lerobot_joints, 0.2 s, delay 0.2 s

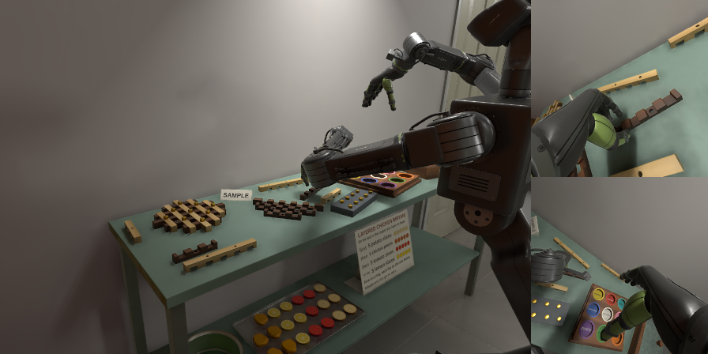R joints 117 36 -84 109 -97 93 -108, 463 -105 328, 1 0 -100, 100 0 1, 96, tips 15 -12 123, 21 106 124, 4 106 125, -13 107 122, -28 104 102. L joints 67 20 -73 86 31 -90 78, 586 83 38, 0 1 -100, -94 -33 0, 16, tips 15 -25 124, 16 -69 125, 6 -44 74, -10 -40 66, -22 -39 60. Torso joints 414. Base. Camera -297 968 484, 76 -57 -32, -60 -80 0
{"right_j1.pos": 117.5, "right_j2.pos": 36.3, "right_j3.pos": -83.5, "right_j4.pos": 109.2, "right_j5.pos": -97.5, "right_j6.pos": 93.2, "right_j7.pos": -107.9, "right_grip.pos": 100, "right_thumb_x.pos": 15.0, "right_thumb_y.pos": -12.0, "right_thumb_z.pos": 123.1, "right_index_x.pos": 21.1, "right_index_y.pos": 105.6, "right_index_z.pos": 124.2, "right_middle_x.pos": 4.0, "right_middle_y.pos": 106.3, "right_middle_z.pos": 125.3, "right_ring_x.pos": -12.5, "right_ring_y.pos": 106.7, "right_ring_z.pos": 121.6, "right_little_x.pos": -28.1, "right_little_y.pos": 104.4, "right_little_z.pos": 102.2, "left_j1.pos": 66.9, "left_j2.pos": 19.6, "left_j3.pos": -72.9, "left_j4.pos": 85.5, "left_j5.pos": 30.7, "left_j6.pos": -90.0, "left_j7.pos": 78.3, "left_grip.pos": 17, "left_thumb_x.pos": 15.5, "left_thumb_y.pos": -25.0, "left_thumb_z.pos": 123.9, "left_index_x.pos": 15.6, "left_index_y.pos": -68.6, "left_index_z.pos": 124.9, "left_middle_x.pos": 6.2, "left_middle_y.pos": -43.7, "left_middle_z.pos": 74.0, "left_ring_x.pos": -10.0, "left_ring_y.pos": -39.9, "left_ring_z.pos": 65.9, "left_little_x.pos": -21.6, "left_little_y.pos": -39.4, "left_little_z.pos": 59.7, "t1.pos": 413.8, "forward.pos": 0.0, "left.pos": 0.0, "turn_left.pos": 0.0}

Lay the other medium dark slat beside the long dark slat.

{"right_j1.pos": 117.5, "right_j2.pos": 36.3, "right_j3.pos": -83.5, "right_j4.pos": 109.2, "right_j5.pos": -97.4, "right_j6.pos": 93.2, "right_j7.pos": -107.8, "right_grip.pos": 100, "right_thumb_x.pos": 14.9, "right_thumb_y.pos": -12.0, "right_thumb_z.pos": 123.1, "right_index_x.pos": 21.1, "right_index_y.pos": 105.6, "right_index_z.pos": 124.3, "right_middle_x.pos": 3.9, "right_middle_y.pos": 106.3, "right_middle_z.pos": 125.3, "right_ring_x.pos": -12.6, "right_ring_y.pos": 106.7, "right_ring_z.pos": 121.6, "right_little_x.pos": -28.2, "right_little_y.pos": 104.3, "right_little_z.pos": 102.2, "left_j1.pos": 65.8, "left_j2.pos": 19.5, "left_j3.pos": -73.3, "left_j4.pos": 84.9, "left_j5.pos": 29.7, "left_j6.pos": -88.8, "left_j7.pos": 78.6, "left_grip.pos": 17, "left_thumb_x.pos": 15.6, "left_thumb_y.pos": -24.8, "left_thumb_z.pos": 123.9, "left_index_x.pos": 15.5, "left_index_y.pos": -68.4, "left_index_z.pos": 124.8, "left_middle_x.pos": 6.1, "left_middle_y.pos": -43.3, "left_middle_z.pos": 73.5, "left_ring_x.pos": -10.1, "left_ring_y.pos": -39.9, "left_ring_z.pos": 65.6, "left_little_x.pos": -21.4, "left_little_y.pos": -39.4, "left_little_z.pos": 59.8, "t1.pos": 413.8, "forward.pos": 0.0, "left.pos": -0.1, "turn_left.pos": 0.0}
